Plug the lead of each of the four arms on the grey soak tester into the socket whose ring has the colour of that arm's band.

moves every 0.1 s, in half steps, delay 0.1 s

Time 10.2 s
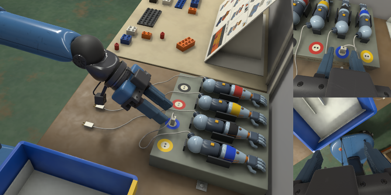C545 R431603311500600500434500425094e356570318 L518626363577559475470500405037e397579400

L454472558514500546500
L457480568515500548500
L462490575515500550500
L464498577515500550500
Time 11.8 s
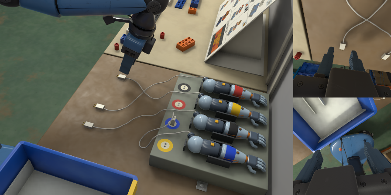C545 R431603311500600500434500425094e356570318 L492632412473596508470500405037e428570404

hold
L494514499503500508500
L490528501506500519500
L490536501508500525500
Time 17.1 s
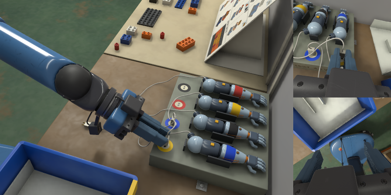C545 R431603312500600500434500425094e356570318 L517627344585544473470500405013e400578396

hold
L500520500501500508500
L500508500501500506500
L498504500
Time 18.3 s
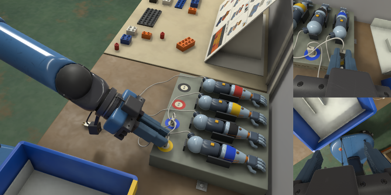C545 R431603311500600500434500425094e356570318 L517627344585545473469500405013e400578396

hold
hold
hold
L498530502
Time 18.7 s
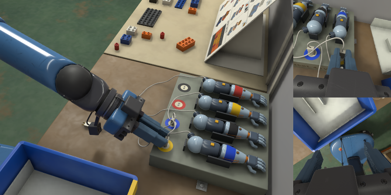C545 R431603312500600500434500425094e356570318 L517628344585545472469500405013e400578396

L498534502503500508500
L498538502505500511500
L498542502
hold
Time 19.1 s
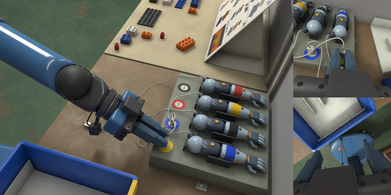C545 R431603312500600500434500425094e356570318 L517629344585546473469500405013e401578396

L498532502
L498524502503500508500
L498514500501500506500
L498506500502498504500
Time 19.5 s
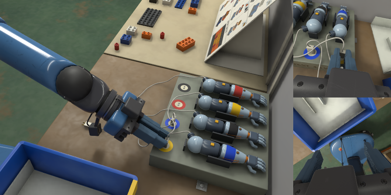C545 R431603312500600500434500425094e356570318 L517629344585546473469500405013e401578396

L498500500502500502500
L498498500
L498498500500500500514
hold
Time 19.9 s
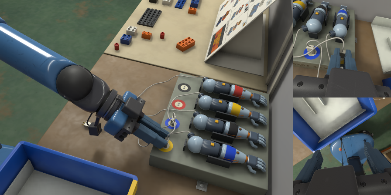C545 R432603311500600500434500425094e356570318 L517629344584547473469500405013e400578396

hold
hold
hold
hold
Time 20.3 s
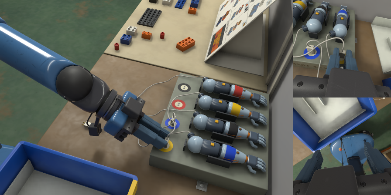C545 R431603311500600500434500425094e356570318 L517629344584546473470500405023e400578396

L498498502502500502510
L485490509505500513500
L468480515507498527500
L457472524510500537500
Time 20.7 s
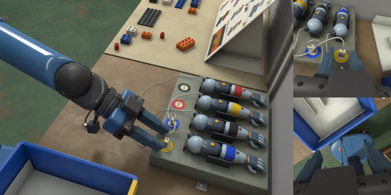C545 R431603311500600500434500425094e356570318 L516628345582550474470500405037e399579397

L451468531514500542500
L448472539516500546500
L449480545515500548500
L451488549515500548500
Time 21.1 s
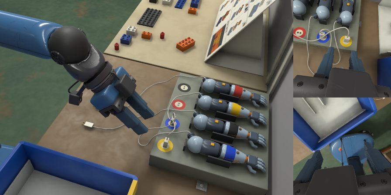C545 R431603311500600500434500425094e356570318 L505621351563575480470500405037e396579398

L452496554515500548500
L452504558515500548500
L454510558517500548500
L456520558517500548500
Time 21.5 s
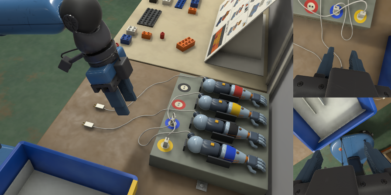C545 R431603311500600500434500425094e356570318 L494620363532594489469500405037e401578397

L458526556515498548500
L461532552515498548500
L463536547516500546500
L470534535514500538500
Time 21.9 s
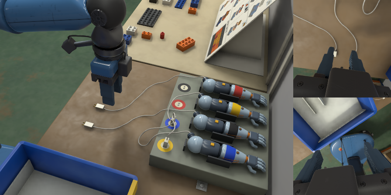C545 R431603311500600500434500425094e356570318 L484626375496600500469499405037e410576396

L478528522511500527500
L487518513507500515500
L493508505503500506500
hold
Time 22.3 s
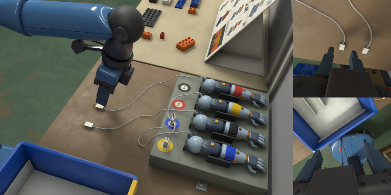C545 R431603311500600500434500425094e356570318 L479632380475596508469500405037e416574395

L500500500
hold
hold
L494514501503500510500
L488528501506498519500
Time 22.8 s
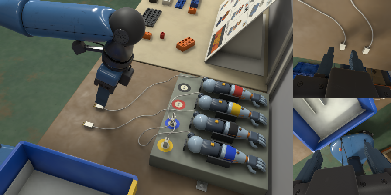C545 R431603311500600500434500425094e356570318 L479632380474596509469500405037e417574395

L490536501508498523500
L492536501508500525489
L496528500504500517500
L498520500501500506500
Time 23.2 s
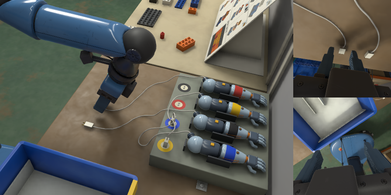C545 R431603311500600500434500425094e356570318 L477640381458590514469500405037e426570393

hold
L498502502
L498502502500500500474
hold
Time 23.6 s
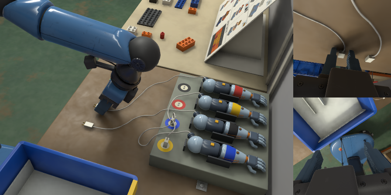C545 R431603311500600500434500425094e356570318 L477642381456589514470500405026e428569392

hold
hold
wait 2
L510480499495500485500
L522458498489500467500
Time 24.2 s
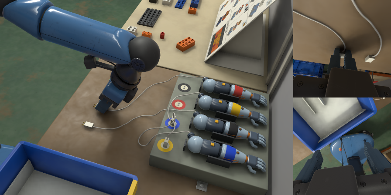C545 R431603311500600500434500425094e356570318 L476642381455588514470500405013e428569392

L532448497486500456500
L544446498485500452500
L554450499483500448500
L560458498483500448500
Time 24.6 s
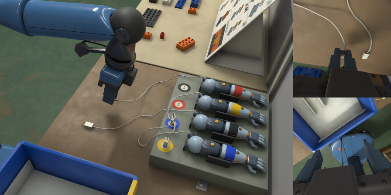C545 R431603311500600500434500425094e356570318 L484632380484599505470500405013e415575396

L565464496483500448500
L569468497483500448500
L569472497483498448500
L569476497483498448500
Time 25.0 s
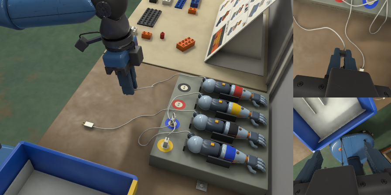C545 R431603311500600500434500425094e356570318 L498624380524597492469500405013e406577399

L571480495483500446500
L573486493483500446500
L573494491483500448500
L571498489483500448500
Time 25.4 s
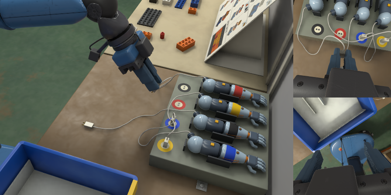C545 R431603311500600500434500425094e356570318 L514619379559578481470500405013e400579401

L561506490487500452500
L549512491488500461500
L531510495492500477500
L512506499497498492500
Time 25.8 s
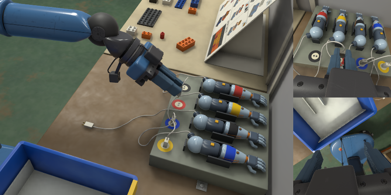C545 R431603311500600500434500425094e356570318 L528620376582550474470500405013e401578401

L502502498
hold
hold
hold
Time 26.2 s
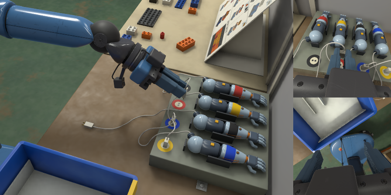C545 R431603311500600500434500425094e356570318 L529621376584547474470499404013e402578401

L500512498502502500500
L500524498
L498524498
L496520500
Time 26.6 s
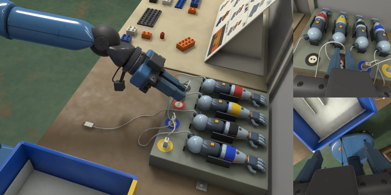C545 R431603311500600500434500425094e356570318 L529624376584547473470500405013e403578401

L492512503
L487506505
L492504503
L496504502
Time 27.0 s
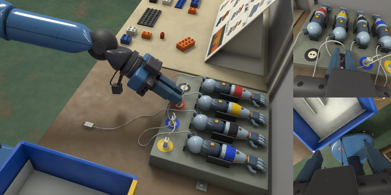C545 R431603311500600500434500425094e356570318 L528627376584547473470500405013e402578401

L498508500
L498516500
L498522502
L498530500502500504500
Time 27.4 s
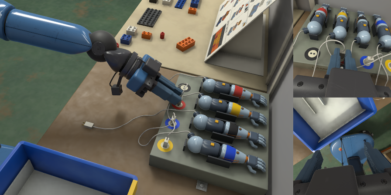C545 R431603311500600500434500425094e356570318 L528627376585546473470500405013e402578401

L498528500
L498522500
L498520500501502508500
hold
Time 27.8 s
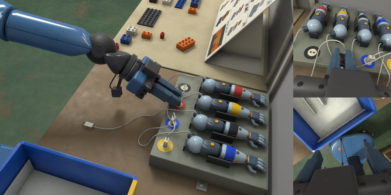C545 R431603311500600500434500425094e356570318 L528629376585546473470500405013e402578401

hold
L498514500502500504500
L500508500
L500504500502500502500
L500500500
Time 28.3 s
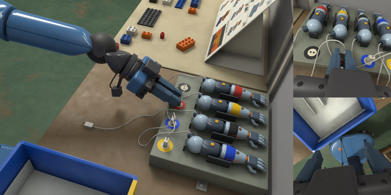C545 R431603311500600500434500425094e356570318 L528629376584546473470500405013e402578401

hold
L500500500500500500514
hold
hold
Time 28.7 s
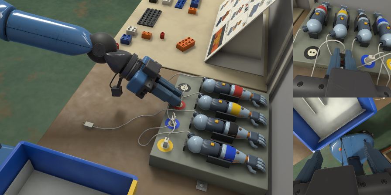C545 R431603311500600500434500425094e356570318 L528629376585546473470500405013e402578401

hold
hold
hold
L496496500500502502510
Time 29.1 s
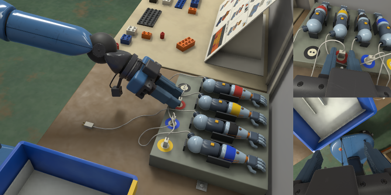C545 R431603311500600500434500425094e356570318 L528629376584547473470500405027e402578401

L482488502503502512500
L465480505508500525500
L449470505513500535500
L438466502516500544500
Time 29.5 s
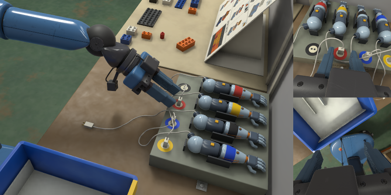C545 R431603311500600500434500425094e356570318 L524626377579555474469500405037e399579402

L432472495516500546500
L429480487515500548500
L428490481515500548500
L428496477515500548500
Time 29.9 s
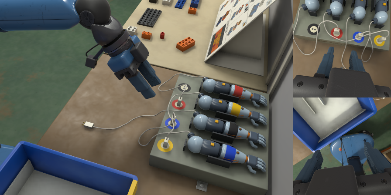C545 R431603311500600500434500425094e356570318 L509620376556581482469500405037e398579401

L428504473515500548500
L429512471515500548500
L429520471515500550500
L430524473515502550500
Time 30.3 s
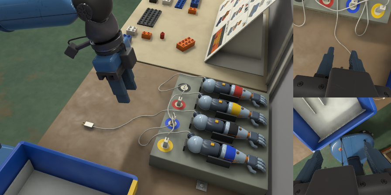C545 R431603311500600500434500425094e356570318 L493621371524597493470501405037e403578398

L434532473515502548500
L440536476514500546500
L451534485512500539500
L467530493509500529500
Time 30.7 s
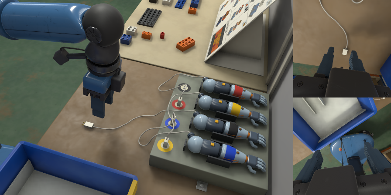C545 R431603311500600500434500425094e356570318 L478628365488599505469501405037e411576393

L482520496504500517500
L494508499
hold
hold
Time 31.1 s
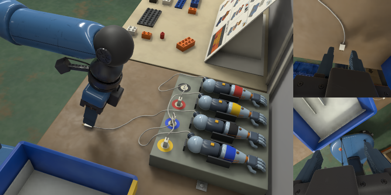C545 R431603311500600500434500425094e356570318 L474632364474596509469501405037e415574390

L492514503503500510500
L488528503506500521500
L490534501506498525500
L492536501506498525489
